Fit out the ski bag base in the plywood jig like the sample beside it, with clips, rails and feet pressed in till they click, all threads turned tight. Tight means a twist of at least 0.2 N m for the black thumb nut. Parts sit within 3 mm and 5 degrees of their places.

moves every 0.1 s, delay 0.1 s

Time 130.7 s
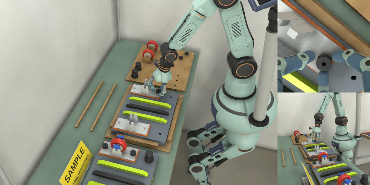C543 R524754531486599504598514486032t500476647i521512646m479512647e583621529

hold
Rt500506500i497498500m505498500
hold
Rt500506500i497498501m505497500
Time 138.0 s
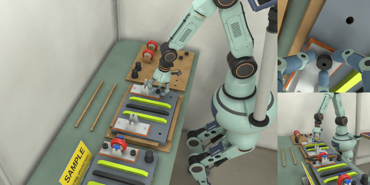C543 R524754531486599504481501402032t500476647i521512647m479512647e582621529

R500500500508443497500
R500500500508443498500
R500500500507443498500
R500500500507445498500
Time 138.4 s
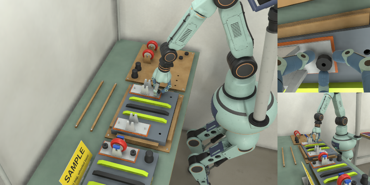C543 R524754531486599504562512423032t500476647i521512647m479512647e582621529

R500500500507452498500
R500500500505464499500
R500500500503480499500
R500500500501493500500
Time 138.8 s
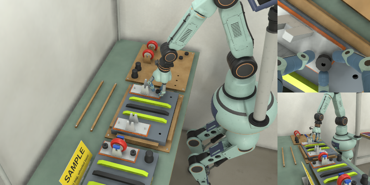C543 R524754531486599504597514483032t500476647i521512647m479512647e582621529

hold
hold
Rt500506500i495497500m505498500
hold
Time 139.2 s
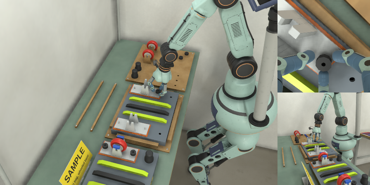C543 R524754531486599504598515489032t500476647i521512647m479512647e582621529

Rt500506500i495497500m505497500
Rt500506500i495497500m505497500
Rt500504498i496497498m504497498
Rt500509495i488493493m511493493
Rt500515492i481489488m518489489
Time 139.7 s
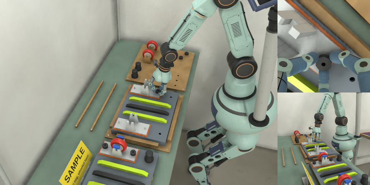C543 R524754531486599504598515489022t500482648i516510648m483510648e582621529

Rt500517491i479488487m520488487
R500499500500503500500m520488488
R500499500498517501500i481488488
R500499500495533502500
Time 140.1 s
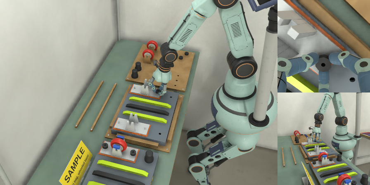C543 R524754531486599504598514487019t500483646i515509646m485510646e582621529

R500499501493545502500m518488489
R500499501493552502500
R500499500492556502500
R500499500492557503500m519487488
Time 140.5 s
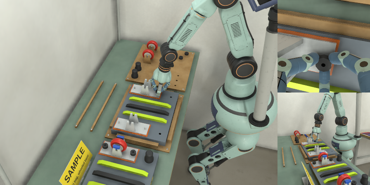C543 R524754531486599504571513430019t500483646i515509646m485510646e582621529

R500499500492557503500
R500499500492556503500
R500499500492557503500
R500499500492557503500
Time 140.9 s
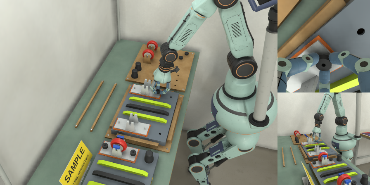C543 R524754531486599504493503400019t500484646i515509646m485511647e582621529

R500499500492557503500t500515493i480489488m519485487
R500499500492556503500
R500500500492557503500
R500500500492558503500
